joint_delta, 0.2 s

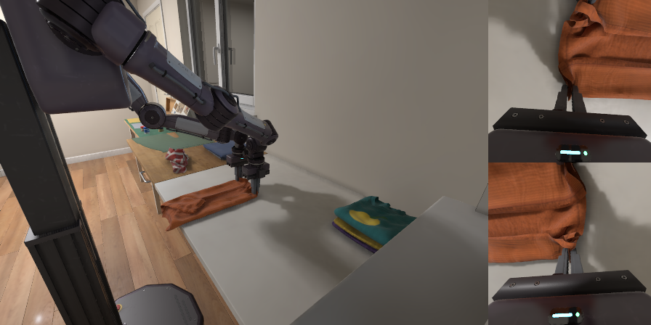R joints 50 1 -56 28 -61 -43 3, 545 -71 827, -3 -1 -100, 100 0 -3, 4. L joints 28 -9 -14 46 2 -77 -75, 554 74 826, -3 0 -100, -100 0 3, 8. Torso joints 900. Base. Camera 56 -732 1305, 51 77 -39, 83 -55 -1

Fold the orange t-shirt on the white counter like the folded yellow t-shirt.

R465565497662438464602501 L439517475622508458506498 B500500500
